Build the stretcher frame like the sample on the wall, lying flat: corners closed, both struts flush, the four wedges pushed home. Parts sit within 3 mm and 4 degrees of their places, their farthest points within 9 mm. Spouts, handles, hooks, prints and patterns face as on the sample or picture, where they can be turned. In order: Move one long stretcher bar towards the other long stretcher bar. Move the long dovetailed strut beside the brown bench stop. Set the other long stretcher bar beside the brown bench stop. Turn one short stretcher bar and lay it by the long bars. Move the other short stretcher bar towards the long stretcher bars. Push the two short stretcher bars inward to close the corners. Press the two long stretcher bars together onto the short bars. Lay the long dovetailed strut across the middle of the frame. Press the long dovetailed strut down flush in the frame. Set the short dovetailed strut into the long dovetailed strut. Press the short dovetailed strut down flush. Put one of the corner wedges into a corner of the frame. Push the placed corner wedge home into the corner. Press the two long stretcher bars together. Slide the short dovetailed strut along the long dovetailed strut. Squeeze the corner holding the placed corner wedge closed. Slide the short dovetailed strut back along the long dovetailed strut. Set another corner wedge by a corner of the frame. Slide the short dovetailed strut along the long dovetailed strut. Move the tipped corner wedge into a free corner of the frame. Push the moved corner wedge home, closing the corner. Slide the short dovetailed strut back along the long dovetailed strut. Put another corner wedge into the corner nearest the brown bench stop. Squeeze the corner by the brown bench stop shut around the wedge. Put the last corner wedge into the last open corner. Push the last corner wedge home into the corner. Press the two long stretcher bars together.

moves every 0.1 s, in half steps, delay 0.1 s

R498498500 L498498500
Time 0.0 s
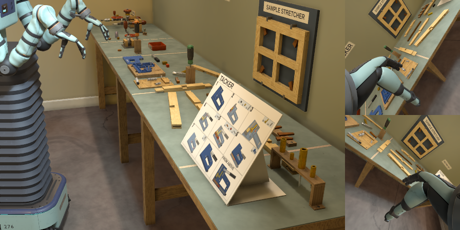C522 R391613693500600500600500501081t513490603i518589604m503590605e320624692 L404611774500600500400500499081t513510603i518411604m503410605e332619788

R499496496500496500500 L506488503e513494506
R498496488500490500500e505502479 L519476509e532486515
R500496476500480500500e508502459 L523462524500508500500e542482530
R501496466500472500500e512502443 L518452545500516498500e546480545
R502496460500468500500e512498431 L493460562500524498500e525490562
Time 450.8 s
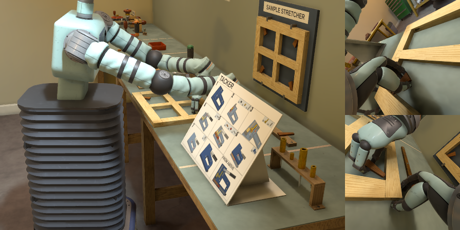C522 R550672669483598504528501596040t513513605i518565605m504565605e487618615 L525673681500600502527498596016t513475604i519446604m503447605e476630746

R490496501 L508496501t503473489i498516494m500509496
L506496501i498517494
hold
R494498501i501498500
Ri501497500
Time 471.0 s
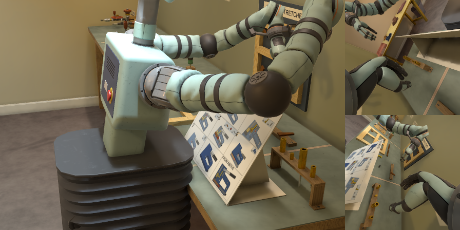C522 R588581522500600500522500598052t513507605i517572605m503572605e545570448 L589602595514599500500500600013t513473604i518448605m503448605e532594655

hold
hold
hold
hold
hold
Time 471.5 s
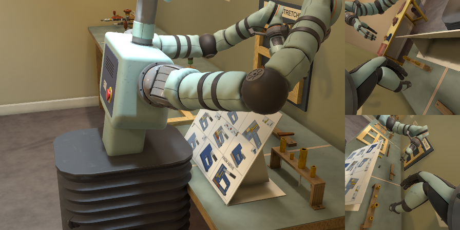C522 R587581522500600500522500597052t513507605i517572605m503572605e544570448 L588602595514599500500500600013t513473604i518448605m503448605e532593655

hold
R495498503 L495498503
R500510502e508516503 L498510502e503504505
R502528500500500502500e512536504 L500530500500500502500e506514515
R502544502e514550502 L502546502e509530520
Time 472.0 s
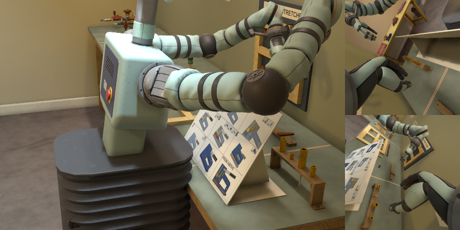C522 R588582522501600500522500597052t513507605i517572605m503572605e544571448 L588603595515599499500500600013t513473604i518448605m503448605e532594655

R502548502e510550499 L502550502e509538522
R498544502e505546497 L498544502e509536520
R492532501e504542499 L494532501e510530518
R488516498500500498500e508536501 L492514501500500498500e512520516
R490500499e508522503 L492498499e507504509
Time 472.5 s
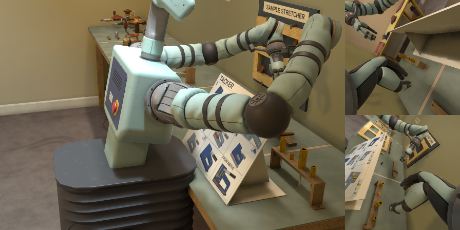C522 R588595523499600500522500597052t513507605i517572605m503572605e546583448 L589617595514599500500500600013t513473604i518448605m503448605e534603661

R494492499 L494492501
hold
hold
hold
L506516511t500501500i500499500m500499500
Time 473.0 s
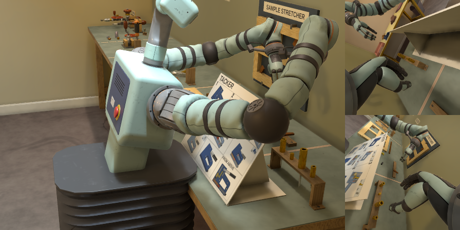C522 R587595522500600500522500597052t513507605i517572605m503572605e546585447 L588616595514599500500500600013t513473604i518448605m503448605e535602663

L515534520500498502500t500503500i500497500m500497500
L522552531499496506500
L526566542499494508500t500503500
L531574547497494506500t500503500i500497500m500497500
L533578547497494506500
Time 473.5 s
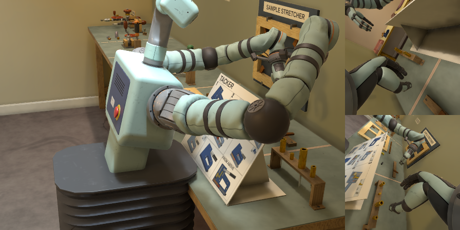C522 R587595522500600500522500597052t513507605i517572605m503572605e546585448 L593628602510599499497501600019t513476604i518445605m503445606e534609663

L533578549499494508500t500504500i500496500m500496500
L533578549499494508500t500502500i500498500m500498500
L532576545499494506500t500504500i500496500m500496500
L528568543499494504500i500498500m500498500
L519550533499496504500t500503500i500497500m500497500
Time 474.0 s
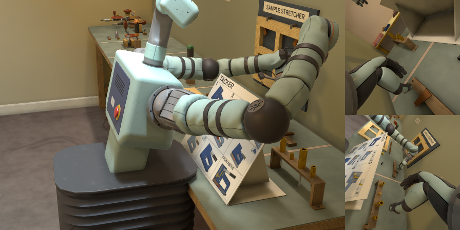C522 R588595522500600500522500597052t513507605i517572605m503572605e546585448 L602648613503600497492503600026t512480604i518441605m503441606e534619661

L513532522
L504514511502498500500
L499502504
hold
L496496499
